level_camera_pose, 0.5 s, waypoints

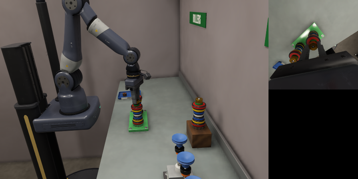R -27 427 963, 0 100 0, -42 0 -91, 29. Base. Camera 580, -3 36 93, 100 9 0
R493607491500600500458500409029 B500500500

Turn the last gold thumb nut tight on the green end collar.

R493607491500600500406500466018
